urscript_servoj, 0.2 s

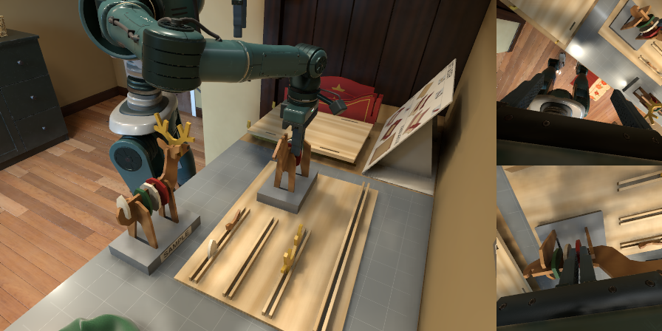R joints 89 58 -99 105 -94 80 -110, 444 -277 150, 0 0 -100, -38 -93 0, 5. L joints 136 6 -100 106 -46 76 -90, 284 -51 374, 0 0 -100, 0 -100 0, 110. Torso joints 496. Base. Camera 373 -945 543, -5 83 -56, 100 8 2
servoj([1.5451, 1.0134, -1.7328, 1.8362, -1.6320, 1.3978, -1.9259]) # right
rq_move(244) # right
servoj([2.3779, 0.1104, -1.7498, 1.8464, -0.7982, 1.3285, -1.5781]) # left
rq_move(0) # left
set_torso([0.496])
set_base([0.000, 0.000, 0.0000])

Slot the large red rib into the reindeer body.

servoj([1.5438, 1.0132, -1.7336, 1.8369, -1.6338, 1.3960, -1.9248]) # right
rq_move(209) # right
